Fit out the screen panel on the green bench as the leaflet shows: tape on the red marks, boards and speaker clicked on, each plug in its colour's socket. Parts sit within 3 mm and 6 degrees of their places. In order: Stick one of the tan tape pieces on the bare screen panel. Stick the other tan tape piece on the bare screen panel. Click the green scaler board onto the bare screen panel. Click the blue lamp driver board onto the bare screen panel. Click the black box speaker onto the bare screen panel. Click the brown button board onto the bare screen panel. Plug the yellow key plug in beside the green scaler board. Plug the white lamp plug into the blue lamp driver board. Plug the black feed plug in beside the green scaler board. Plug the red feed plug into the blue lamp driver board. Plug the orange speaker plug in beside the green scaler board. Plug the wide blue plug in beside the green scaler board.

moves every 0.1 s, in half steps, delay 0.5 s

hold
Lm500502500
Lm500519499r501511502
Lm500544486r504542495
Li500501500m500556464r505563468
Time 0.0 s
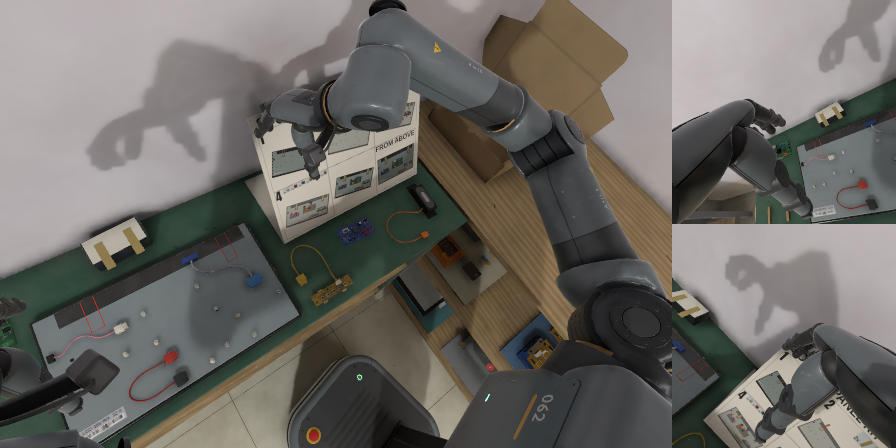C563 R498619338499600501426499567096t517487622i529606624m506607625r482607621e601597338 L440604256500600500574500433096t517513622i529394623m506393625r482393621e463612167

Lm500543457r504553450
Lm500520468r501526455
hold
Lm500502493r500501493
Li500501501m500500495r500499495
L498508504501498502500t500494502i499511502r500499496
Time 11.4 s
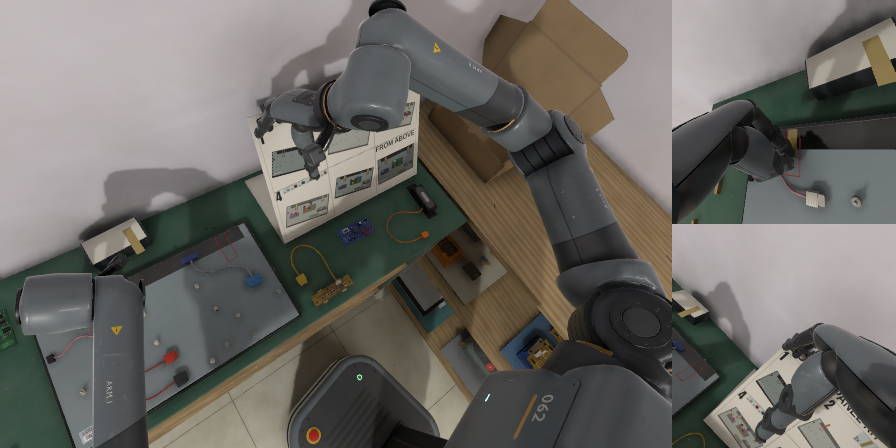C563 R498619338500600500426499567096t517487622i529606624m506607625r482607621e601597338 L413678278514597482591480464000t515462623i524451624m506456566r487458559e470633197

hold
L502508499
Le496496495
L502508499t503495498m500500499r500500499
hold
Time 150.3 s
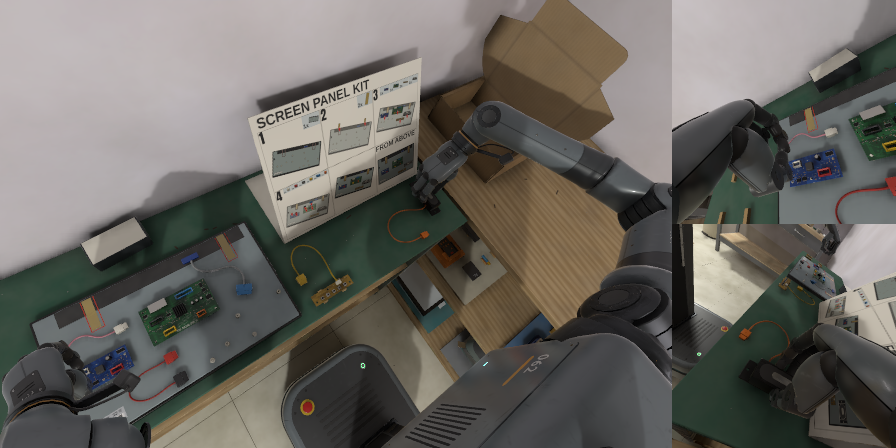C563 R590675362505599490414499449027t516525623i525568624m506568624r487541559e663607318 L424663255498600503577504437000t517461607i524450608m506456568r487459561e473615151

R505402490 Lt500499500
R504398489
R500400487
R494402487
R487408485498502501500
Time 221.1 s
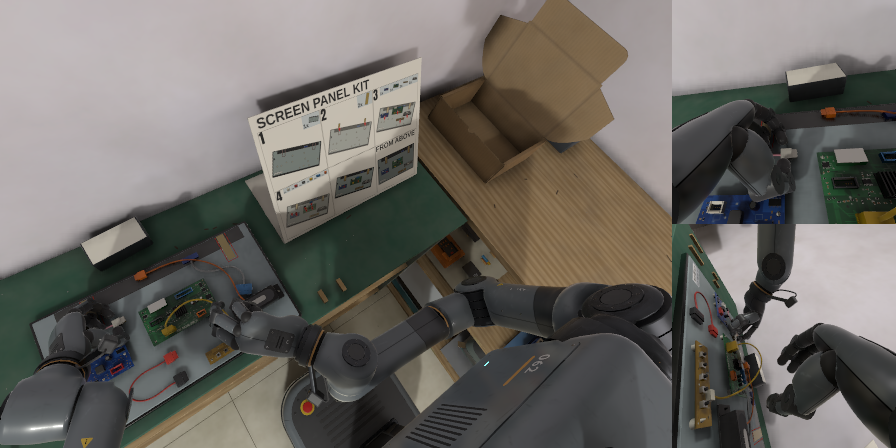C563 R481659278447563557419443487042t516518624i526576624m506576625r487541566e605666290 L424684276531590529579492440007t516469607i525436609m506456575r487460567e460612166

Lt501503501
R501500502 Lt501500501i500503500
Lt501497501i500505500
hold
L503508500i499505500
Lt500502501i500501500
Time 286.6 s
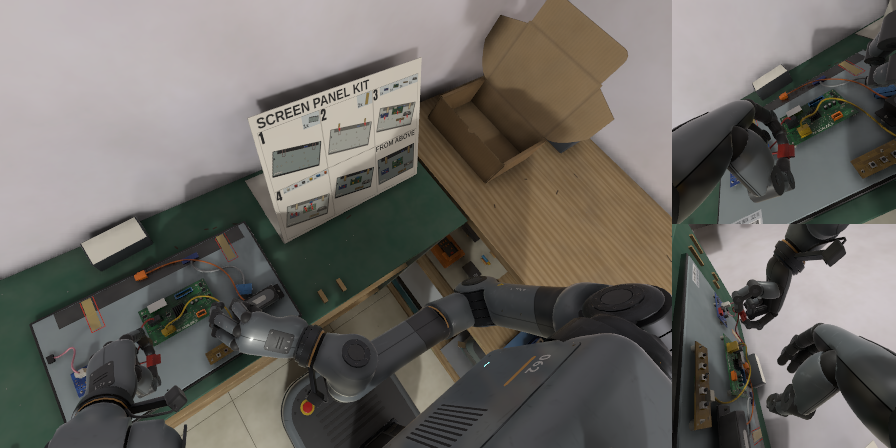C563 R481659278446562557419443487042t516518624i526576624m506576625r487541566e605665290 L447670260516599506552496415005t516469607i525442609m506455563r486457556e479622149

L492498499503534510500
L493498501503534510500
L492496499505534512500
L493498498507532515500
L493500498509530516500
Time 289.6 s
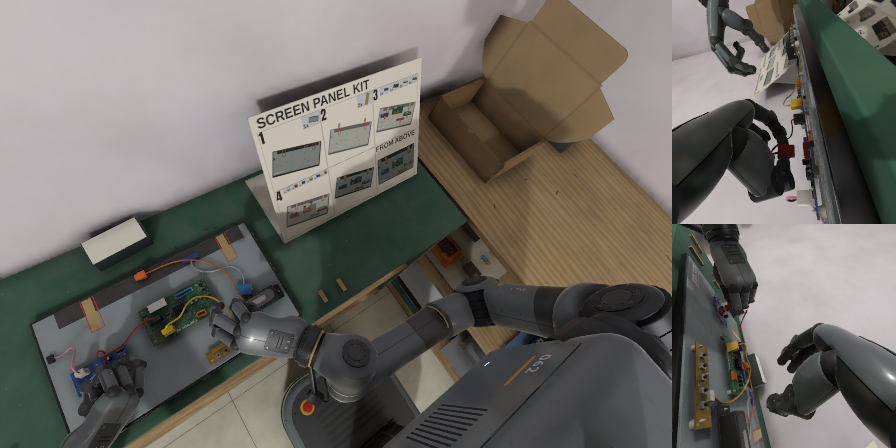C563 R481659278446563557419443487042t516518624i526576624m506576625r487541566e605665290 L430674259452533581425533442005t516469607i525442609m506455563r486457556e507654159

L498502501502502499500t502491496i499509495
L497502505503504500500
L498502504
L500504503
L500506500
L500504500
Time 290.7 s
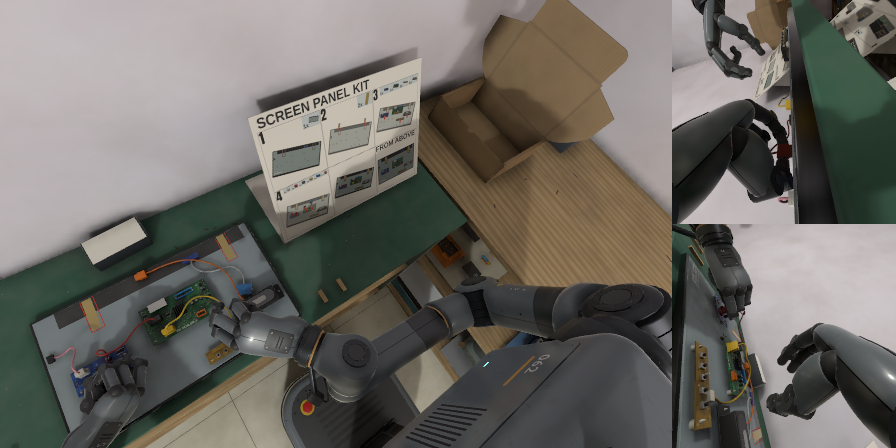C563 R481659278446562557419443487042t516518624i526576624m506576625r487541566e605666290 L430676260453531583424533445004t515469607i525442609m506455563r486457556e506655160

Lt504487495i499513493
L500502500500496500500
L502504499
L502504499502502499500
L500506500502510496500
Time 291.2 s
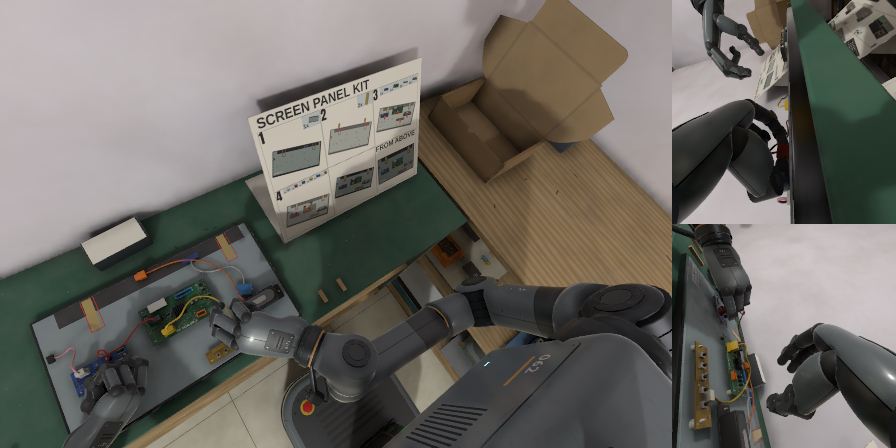C563 R481659278446562557419443487042t516518624i526576624m506576625r487541566e605666290 L430676260453531583424533444004t515469607i525442609m506455563r486457556e506655160

L498506501502506496500
L500506500503498497500
L500504497502496499500
L499504498
hold
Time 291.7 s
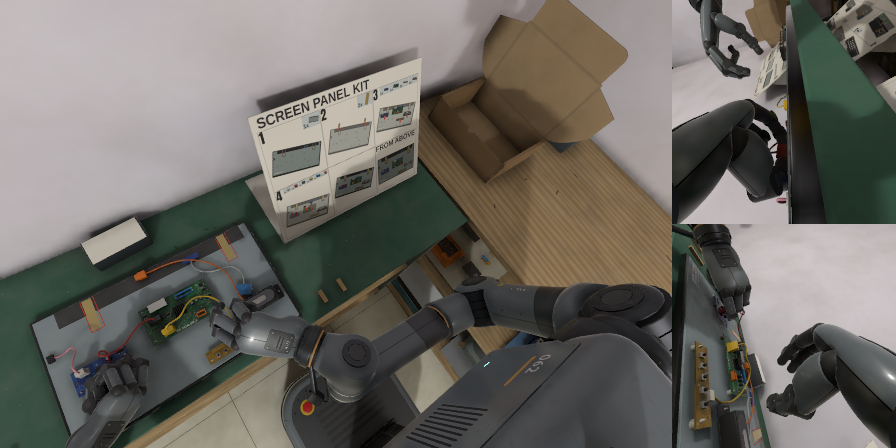C563 R481659278446562557419443487042t516518624i526576624m506576625r487541566e605666290 L430676260454531583424534445004t514468607i525442609m506455563r486457556e506655161

hold
hold
L499504498502496496500t507486494i499515491
L499506498506494492500
L499506498508502491500
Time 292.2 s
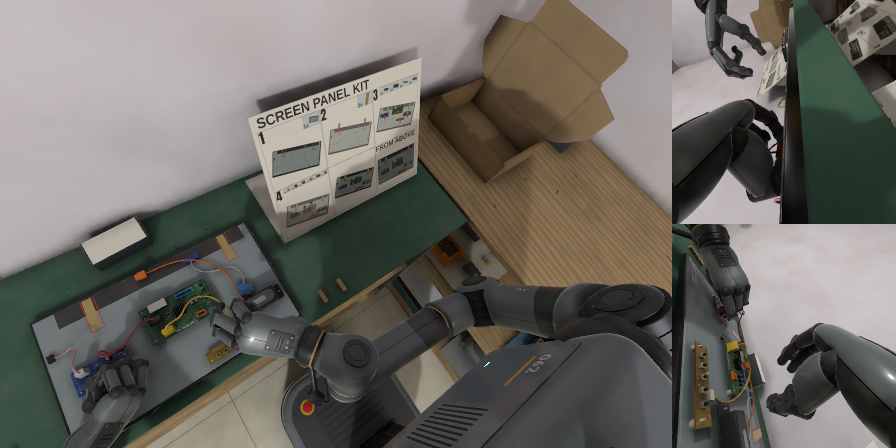C563 R481659278446562557419443487042t516518624i526576624m506576625r487541566e605666290 L430677260454531583424536445003t514468607i525442609m506455563r486457556e506656161

L499506498505510490500
L498506501505506490500
L500506500505498493500
L502506499502496496500
hold
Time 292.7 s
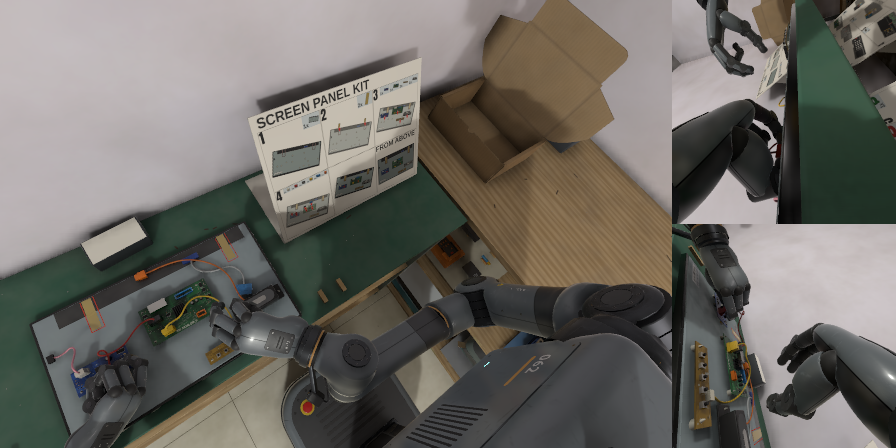C563 R481659278446562557419443487042t516518624i526576624m506576625r487541566e605666290 L430677260453530583427540445003t514468607i525442609m506455563r486457556e507657162

hold
L500506500500494500500t507484493i499516490
L500508500500492500500
L500508500500502500500e494498500
L500510497502512499500e479496503
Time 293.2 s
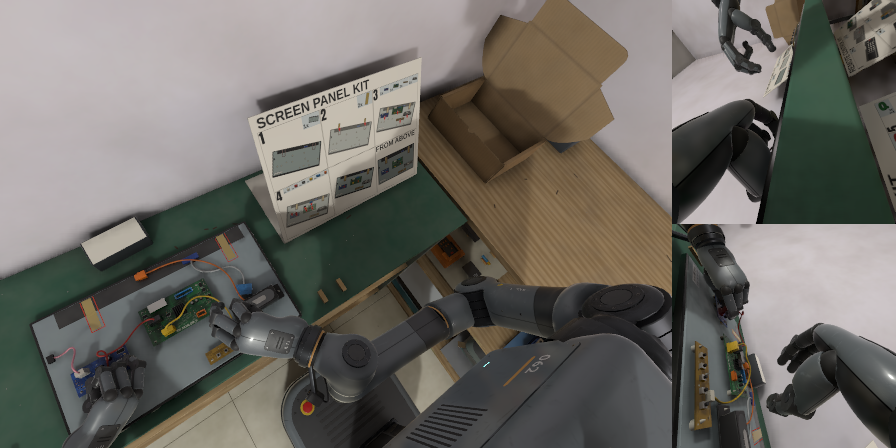C563 R481659278446562557419443487042t516518624i526576624m506576625r487541566e605666290 L430677260457530585428546448003t514468607i525442609m506455563r486457556e507657163

L500510500502508499500
L500510500500498500500
hold
L500510500499498498500
L500510500
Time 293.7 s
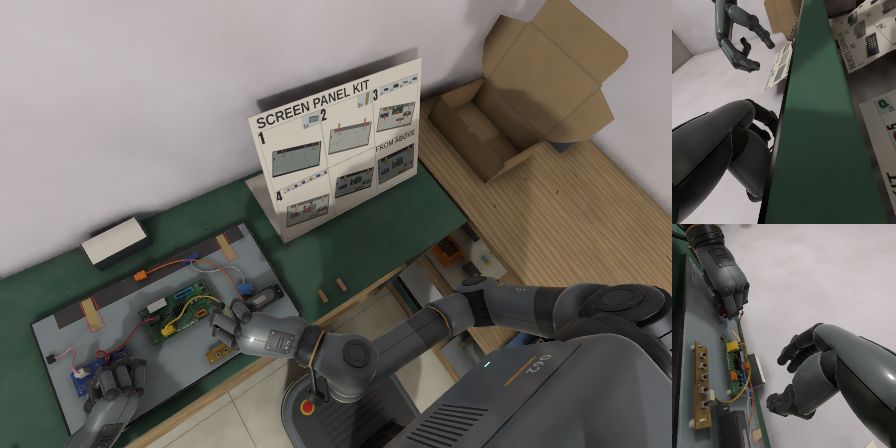C563 R481659278446562557419443487042t516518624i526576624m506576625r487541566e605666290 L430677260457530585428545447003t514468607i525442609m506455563r486457556e506657163

hold
hold
L500510500498494501500t508483492i499517489
L500512500498492504500
L502512499498504504500
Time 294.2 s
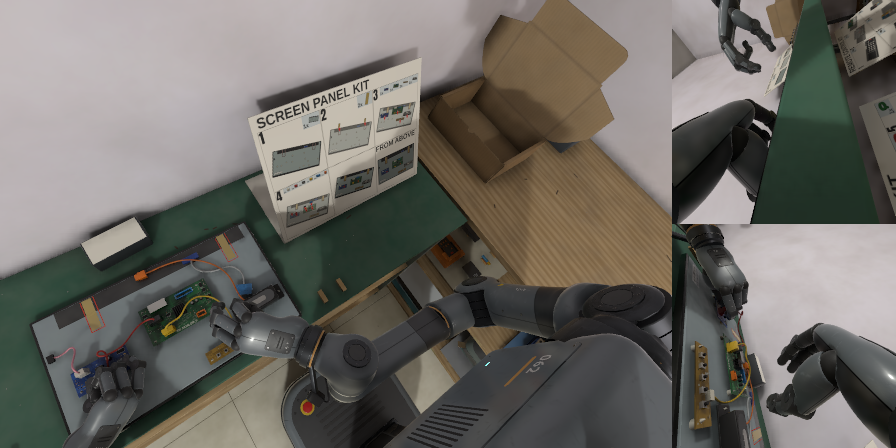C563 R481659278446562557419443487042t516518624i526576624m506576625r487541566e605666290 L430677260457530585428546448003t514468607i525442609m506455563r486457556e506657163

L502514499497512503500
hold
L500510500498496501500
hold
hold
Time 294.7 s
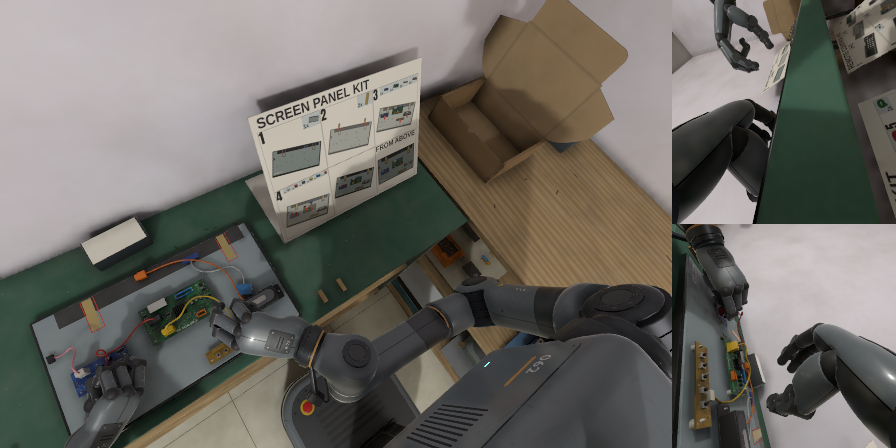C563 R481659278446562557419443487042t516518624i526576624m506576625r487541566e605666290 L430677260454529584429544446003t514468607i525442608m506455563r486457556e507657163

hold
L500504500497500505500t507487494i499513492
L500498500492500509500t502496499i499505498
L500494500494500508500t499500500i500500501
L500494500495500507500t499501500i500499500
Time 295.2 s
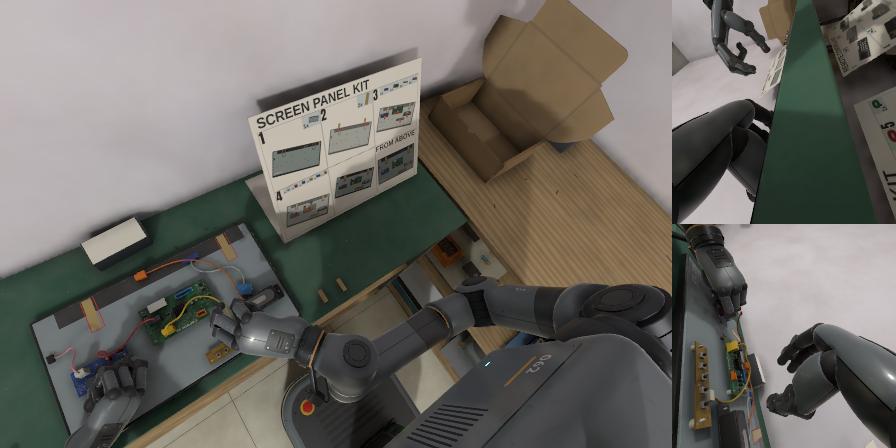C563 R481659278446562557419443487042t516518624i526576624m506576625r487541566e605666290 L430678260455530584427542446003t514468607i525442608m506455563r486457556e506657163

Lt499501499i500499499
L500494500t500502499i500498499
L503492495495500497500t500505500i500494499m500500502r500501502
L508488488485500492500t502506501i501493500m500501505r500501505
L513486484478498487500t503502501i501495500m500500506r500501505e489462457
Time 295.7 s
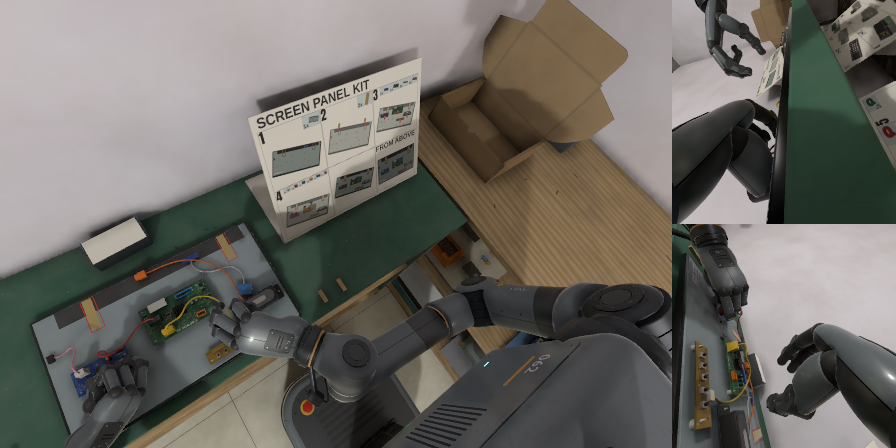C563 R481659278446563557419443487042t516518624i526576624m506576625r487541566e605666290 L430678260454531583425535445005t514469608i525441610m506455563r486457556e507656161

L515484487476494484500i500499500m500500506r500501505
L516486494476488484500m500500506r500501505
L516488500477484485500i500501500r500501504
L515488503476484487500m500501503r500501503
L515488503476484487500m500501502r500501502
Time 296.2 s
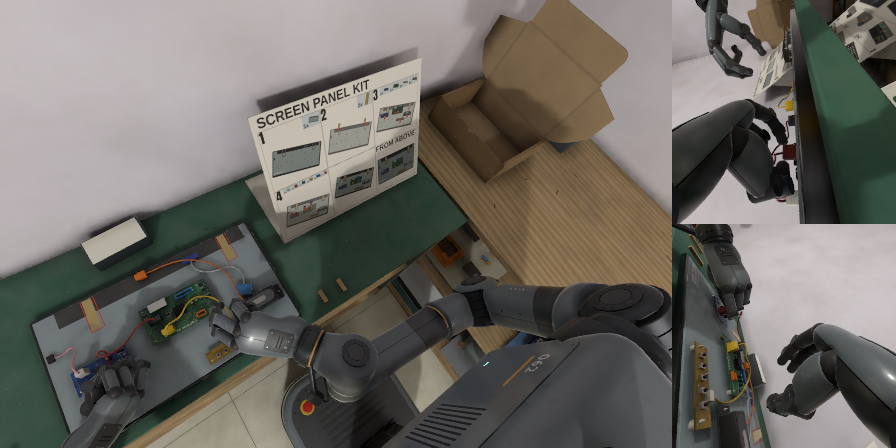C563 R481659278446563557419443487042t516518624i526576624m506576625r487541566e605666290 L431676258455539580426533442014t515475607i526434609m506456567r487458559e505651155

L515490503478482487500e468436469
L514490504478482487500
L515488503478484487500
L514490504480486488500
L510494502484488490500
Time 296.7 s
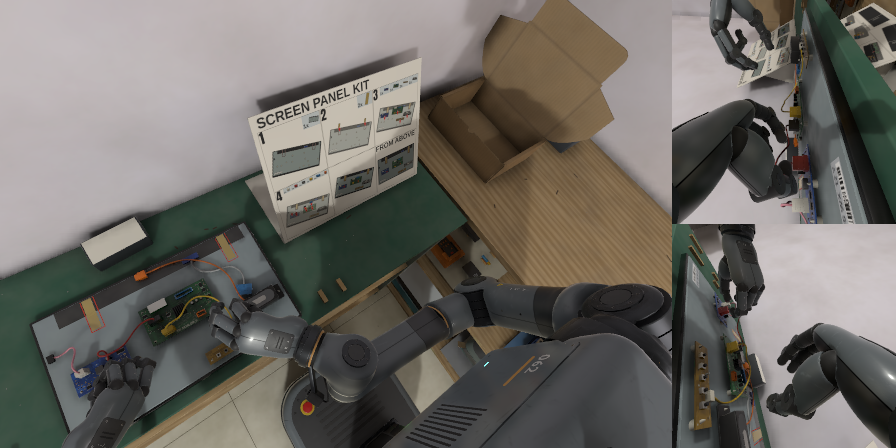C563 R481659278446562557419443487042t516518624i526576624m506576625r487541566e605666290 L435673256454563562439527426012t517474608i526434609m506456574r487459566e501637145

L506496500489490493500
L503496500495496497500
L503498500
hold
L500502500
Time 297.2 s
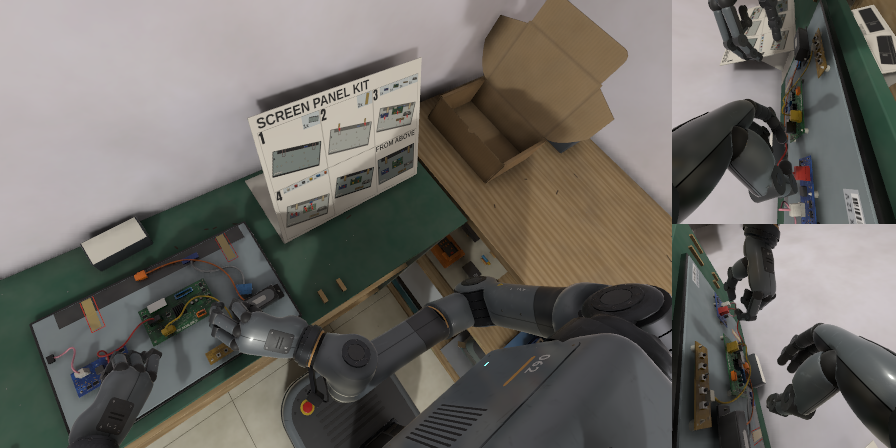C563 R481659278446562557419443487042t516518624i526576624m506576625r487541566e605666290 L439671257454579540453517413012t517474608i526434609m506457575r487460567e493625141

L498500501499498498500
L498498513498492494500
L499496527495488491500
L498494538494482487500
L498496547494478484500
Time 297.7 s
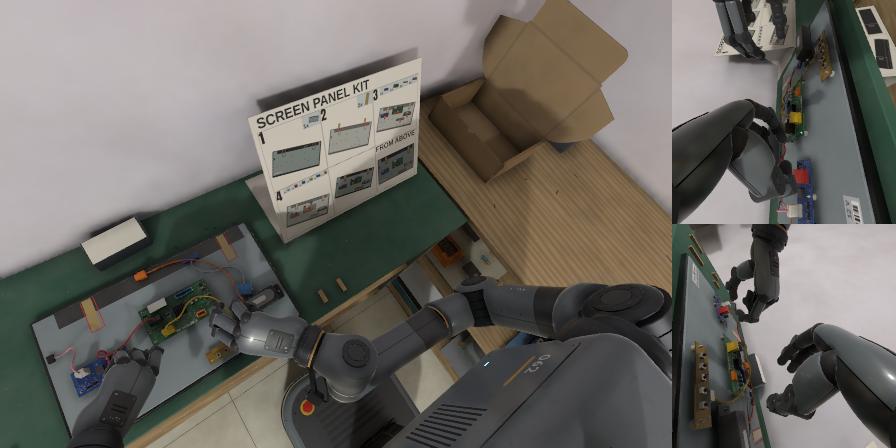C563 R481659278446563557419443487042t516518624i526576624m506576625r487541566e605666290 L439671256455582536456515411012t517474608i526434609m506457575r487460567e492625141

L500500550493476482500
L503506547493476482500
L507514542493478485500
L510518533495482488500
L511518525498486491500
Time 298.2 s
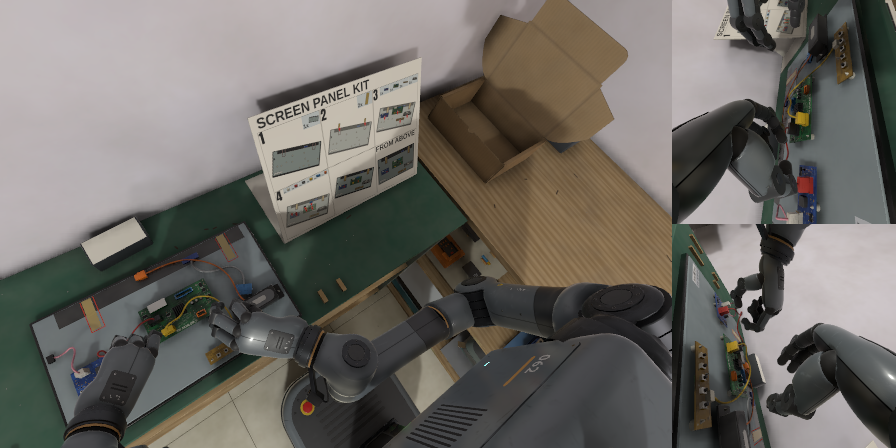C563 R481659278446563557419443487042t516518624i526576624m506576625r487541566e605666290 L439670264459587527470515406012t517474608i526434609m506457575r487460567e487631148

L507514518498490494500
L505508509497494497500
L503502503
hold
hold
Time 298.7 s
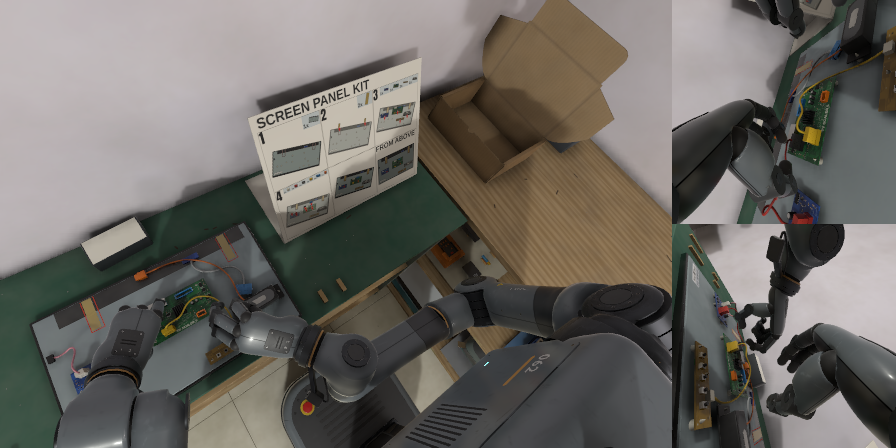C563 R481659278447563557419443487042t516518624i526576624m506576625r487541566e605666290 L441674274467593514490512401012t517474608i526434609m506457575r487460567e482641159

L499504498
L499508498
L500510497
L502512499
L500512500
L500514500i500499502
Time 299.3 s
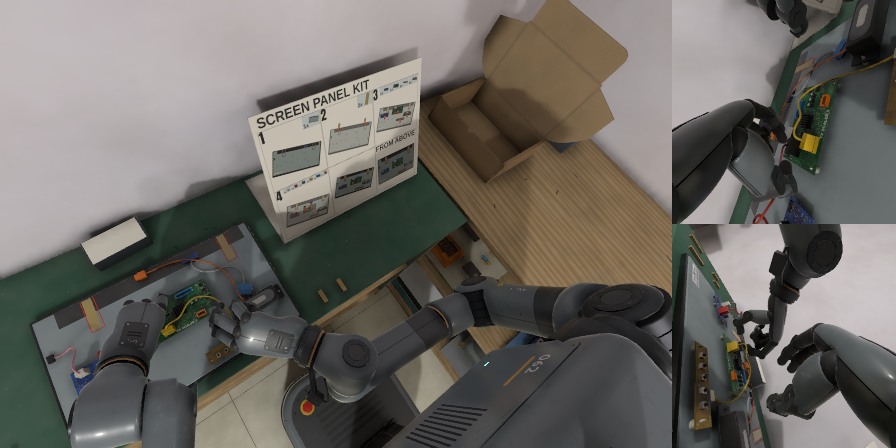C563 R481659278446563557419443487042t516518624i526576624m506576625r487541566e605666290 L441675275468594512493511401012t517474608i526434609m506457575r487460567e482643161

L502514499
L500516497499500498500
L499518498i500497503
Li500496504
L500518497
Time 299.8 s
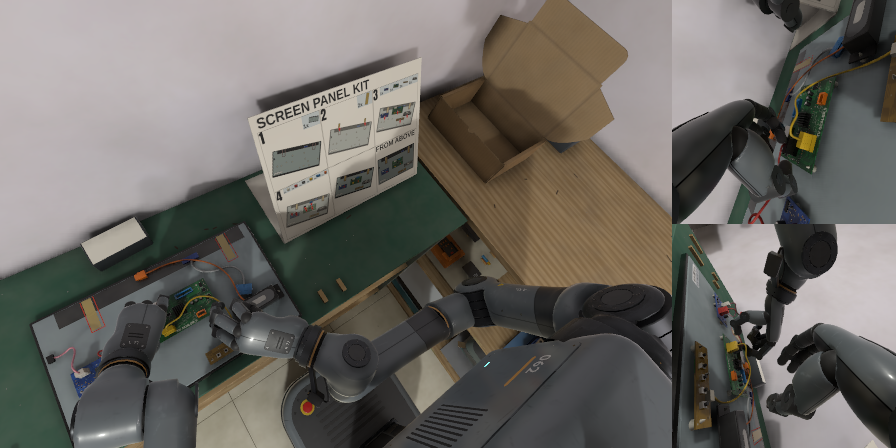C563 R481659278446562557419443487042t516518624i526576624m506576625r487541566e605665290 L441677275468594513493511401011t517474608i526435607m506457575r487460567e483643161

Li500495505
hold
Li500494505
L499520498
L499522498i500494506
L499524498i500493506
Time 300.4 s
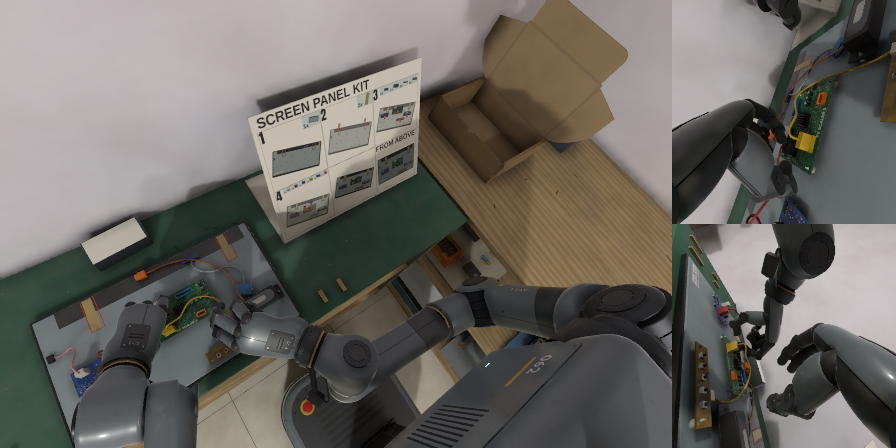C563 R481659278446562557419443487042t516518624i526576624m506576625r487541566e605665290 L441677275468594514493513401011t517474608i526436607m506457575r487460567e483643161

L499526498
L499528498i501492507
Li501491507
hold
L497520497i501490507
L499508496i501489508
L497492497497500500500
L496480495501504502500i501490506
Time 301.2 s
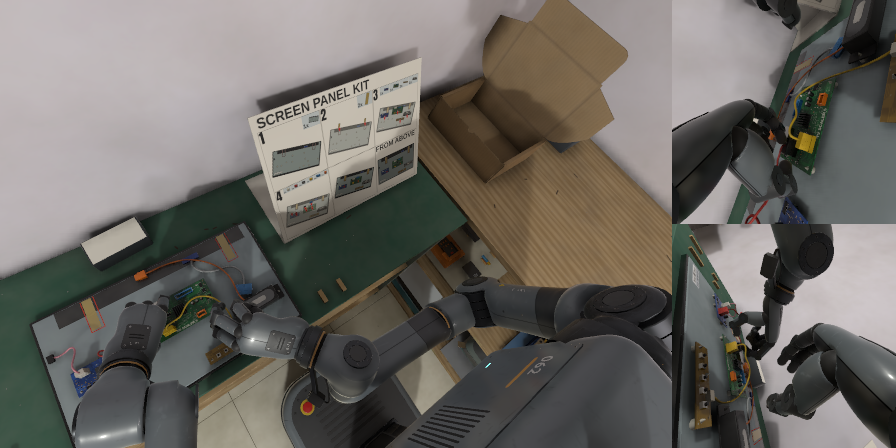C563 R481659278446562557419443487042t516518624i526576624m506576625r487541566e605665290 L441677275468594515493513401011t517474608i526436607m506457575r487460567e483643161

L492476475503514503500
L490476454502522506500i500504497
L483486446501526507500i499508495
L474496451501526507500i499508495
L469506461501524504500
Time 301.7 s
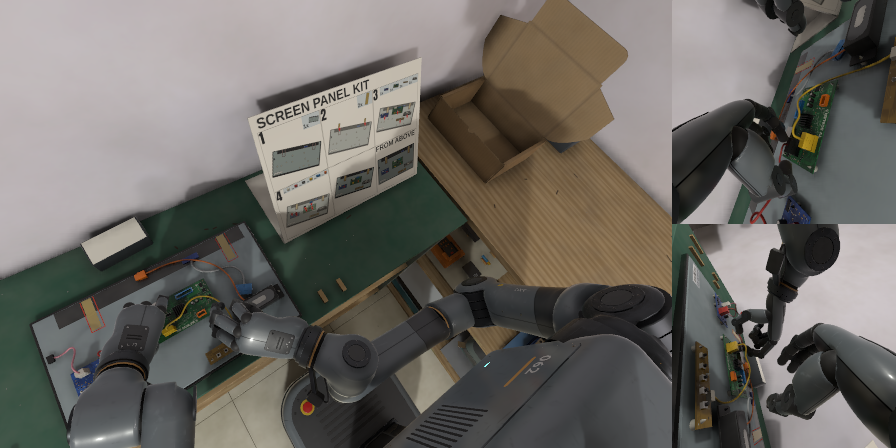C563 R481659278446563557419443487042t516518624i526576624m506576625r487541566e605666290 L441675274468594515492513401016t517474608i526426615m506457575r487460567e483642160

L468512469501522504500i500502498
L470514473501520504500
L471514475501518504500
L473512478500514503500
L479510484500510503500
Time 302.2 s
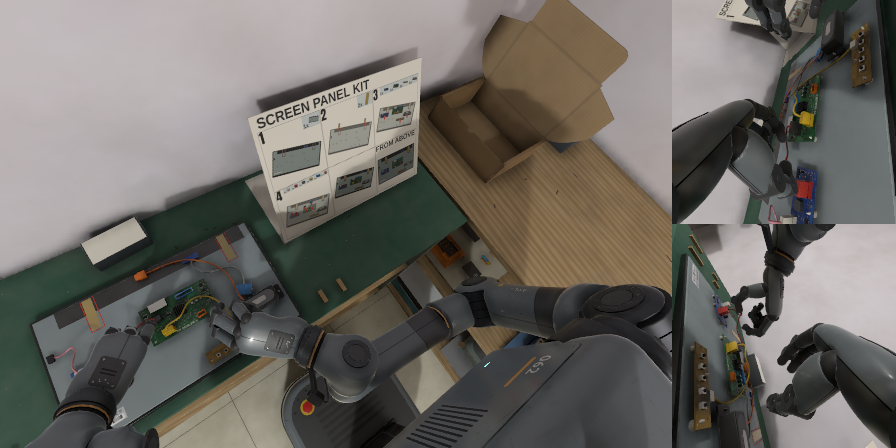C563 R481659278446562557419443487042t516518624i526576624m506576625r487541566e605666290 L436672262468592524469514406013t517474608i526433610m506457575r487460567e482628149

L488506492500506500500
L497502500500502500500
L500500500
hold
hold
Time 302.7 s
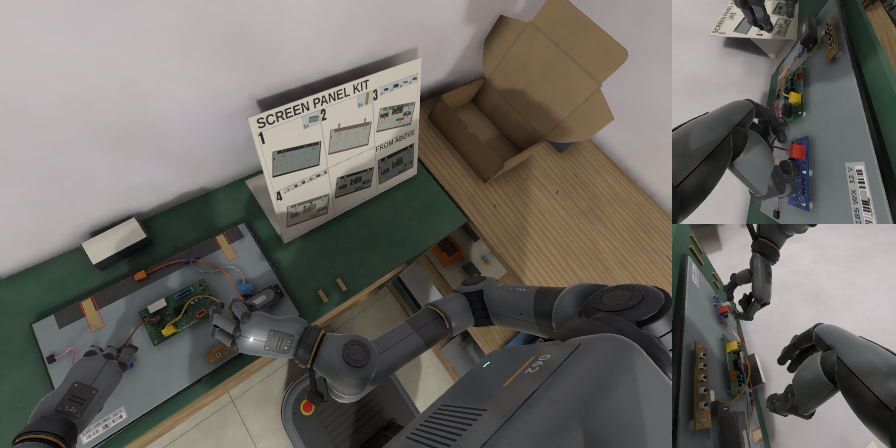C563 R481659278446563557419443487042t516518624i526576624m506576625r487541566e605666290 L428675256468590530455513412012t517474608i526434609m506457575r487460567e481626149

hold
Rt500499500i500501501
Rt500493501i500508502m500493497
Rt500483501i501518502m500475480
Rt500475499i502524499m500471464
Rt501476497i502521497m500478458
Rm500492473
Rm500497488
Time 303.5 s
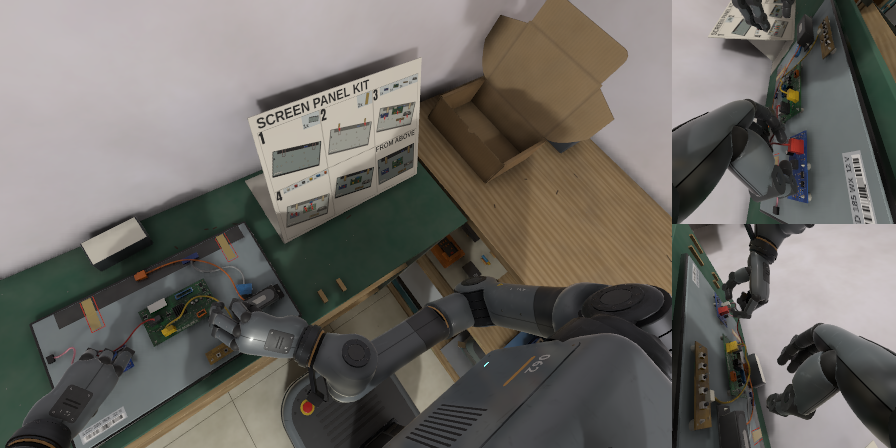C563 R481659278446563557419443487044t516516624i526579626m506575624r487541566e605666290 L428675256469590530454513412012t517474608i526434609m506457575r487460567e481627149

Rm500499494
hold
hold
Re494492521
Re480474557
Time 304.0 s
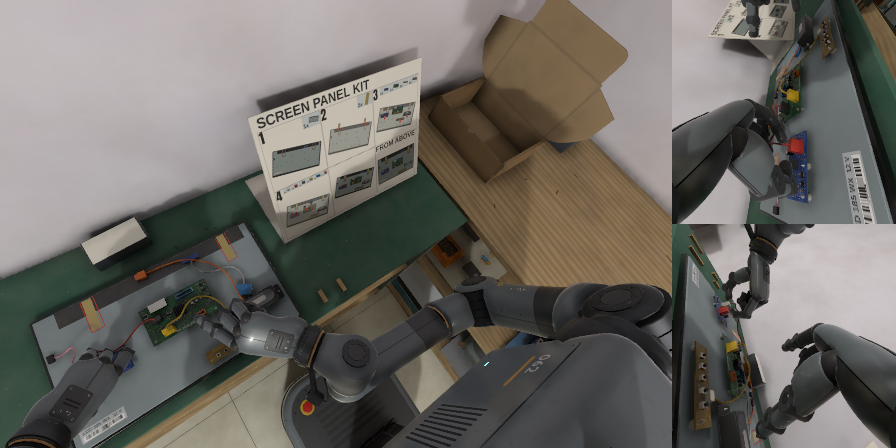C563 R481659278446563557419443487070t517488622i529605624m506545579r487541566e605666290 L428675256469590530454513412012t517474608i526434609m506457575r487460567e481627149

Re470458578
Re465448582 Li500500501
Re461442578
R500498500e457438570
Re457432563
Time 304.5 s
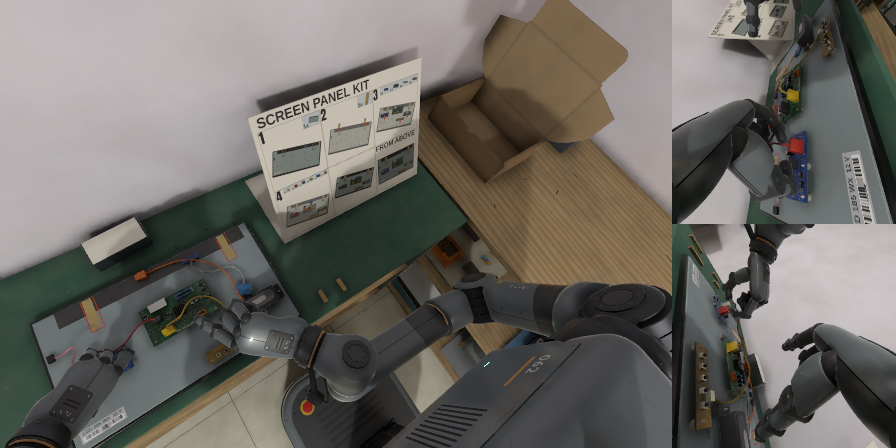C563 R481659278446562557419443487071t517487622i529606624m506544575r487541566e603663296 L428675256469590530454513412012t517474608i526434609m506457575r487460567e481627149

Re454428554 Li500500499
R498500501e452424549
Re453422540
Re451418531
R500498500e450416524
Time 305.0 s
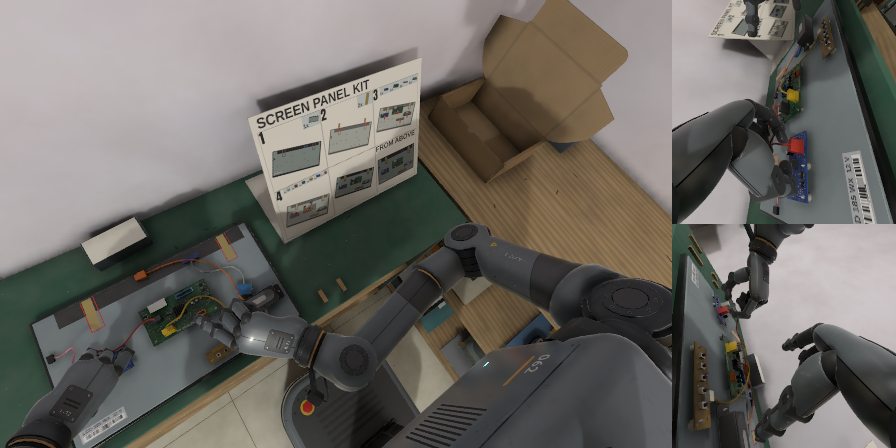C563 R481659278446562557419442486071t517487622i529606624m506544575r487541566e592647316 L428675256469590530454513412012t517474608i526434609m506457575r487460567e481627149

Re450416516
R500498500e451414507
Re449412499
Re450414490
Re450412482
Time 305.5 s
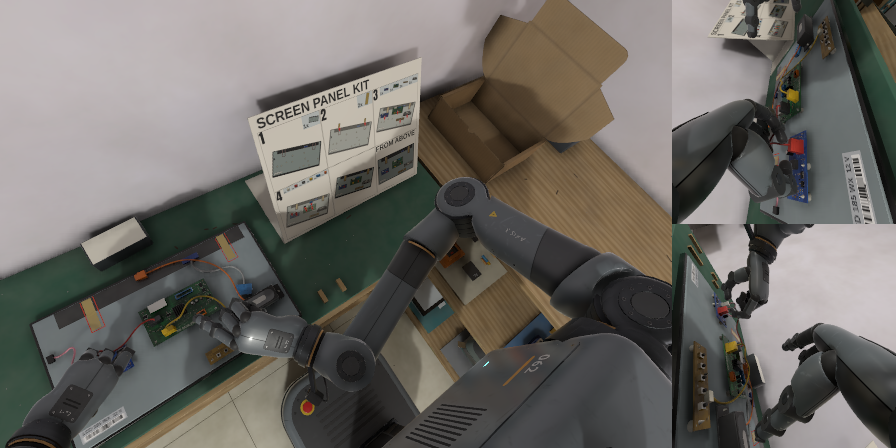C563 R481659278446562557419442486071t517487622i529606624m506544575r487541566e579625326 L428675256469590530454513412012t517474608i526434609m506457575r487460567e481627149

Re451416473
Re456418467 Le500500500
R502498499e455416457
R500498500500502500500e457422450
R497498500497504500500t500509502i500497501e467436455 L500500500
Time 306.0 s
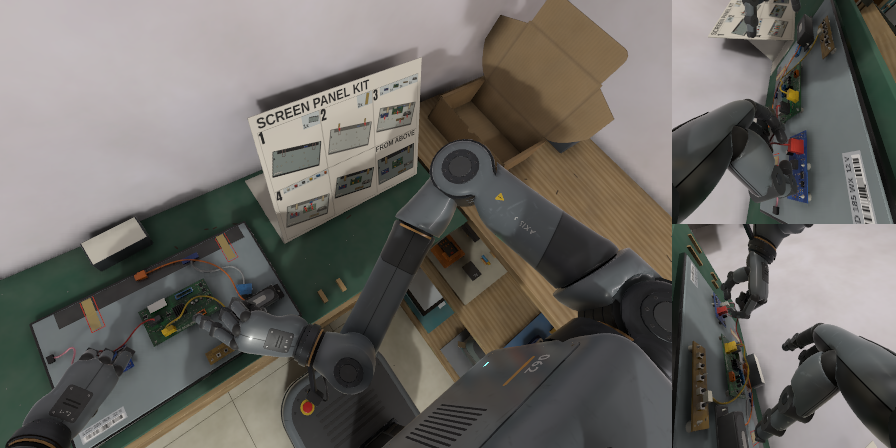C563 R481659278446562557419443486071t517487622i529606624m506544575r487541566e566601325 L428675256469590530454513412012t517474608i526434609m506457575r487460567e481627149

R488498505490506501500t500515502i499491502e490476485 L500506500
R479498510483510501500t500517497i499489501 L499510498
R472496516476516502500t500512494i499488500 L498510501i500500501
R464496520471518503500t500510489i499490496 L498512501
R460496518470518502500t500511487i499489490 L499514498
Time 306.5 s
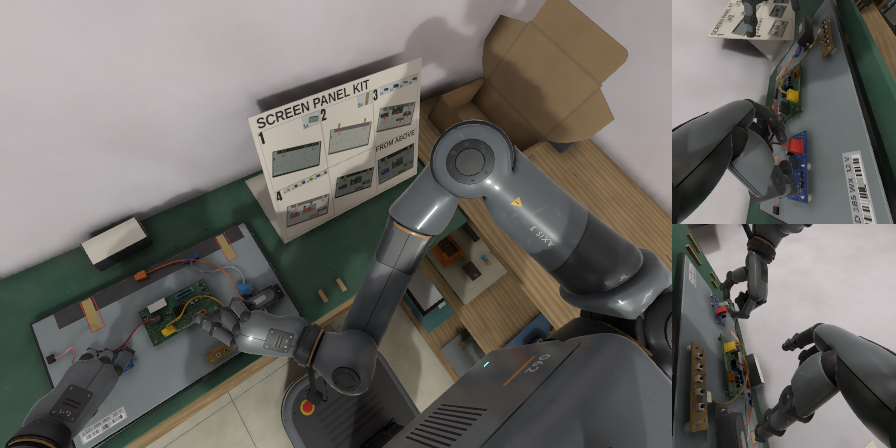C563 R481659278446563557419442487069t517489622i529605624m506544575r487541566e555580314 L428675256469590530454513412012t517474608i526434609m506457575r487460567e481627149

R460496518470518502500t500511490i499488485 L499518498
R460498518470520505500t500511494i500490488e505518509 L497520497i500498503
R460498518470518505500t500509498i499490493e501520502 L497522497
R459498519470518505500t500505499i499490498e503520503 L497524497i500497505
R460498521469518503500i500494499
